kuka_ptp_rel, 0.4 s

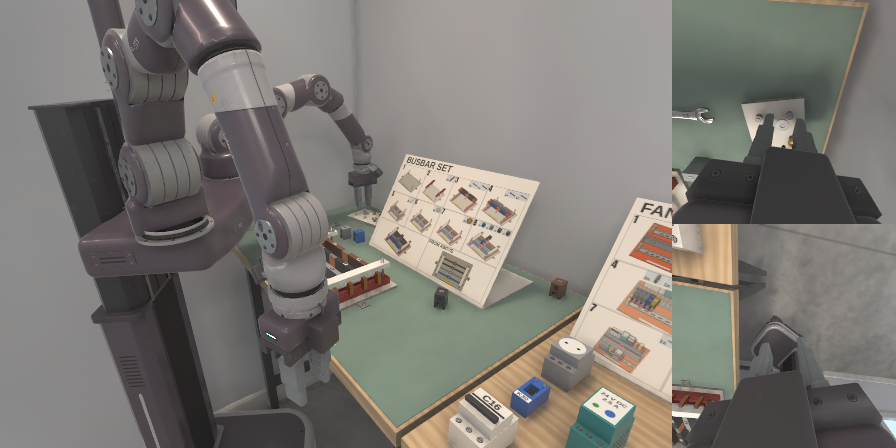R joints 45 13 44 99 0 24 -5, 294 -421 989, 0 0 -100, -64 -77 0, 36. L joints 38 67 1 73 0 39 74, 457 503 910, 0 0 -100, 92 39 0, 29. Torso joints 810. Base. Camera 341 -788 1361, 1 93 -38, 100 -3 -6

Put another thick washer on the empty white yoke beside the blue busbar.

L: PTP_REL {A1 -0.43, A2 0.05, A3 0.09, A4 0.03, A5 0.00, A6 -0.16, A7 0.44}
